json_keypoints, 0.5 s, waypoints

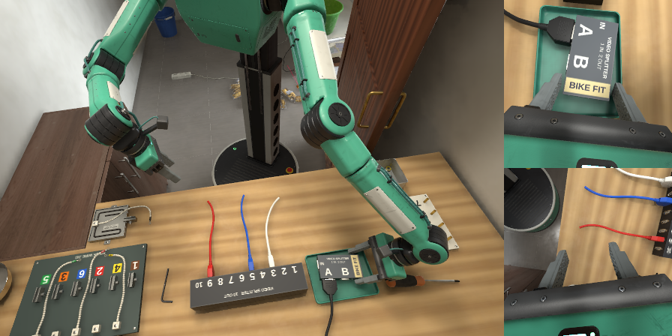R 605 118 244, -23 29 -93, 56 82 12, 60. L 540 668 32, 30 -53 -79, -87 -49 -1, 75. Camera 850 552 830, -49 -33 -81, -48 87 -6
{"right": {"points": [632.4, 82.2, 355.6, 582.9, 84.7, 239.3, 627.3, 150.4, 249.2]}, "left": {"points": [504.0, 731.0, 127.8, 499.1, 644.7, 32.1, 581.6, 691.2, 32.7]}}

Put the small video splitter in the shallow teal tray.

{"right": {"points": [632.5, 81.8, 355.6, 582.9, 84.4, 239.3, 627.4, 150.0, 249.2]}, "left": {"points": [496.9, 745.1, 205.7, 485.6, 655.6, 109.9, 579.8, 707.9, 110.6]}}
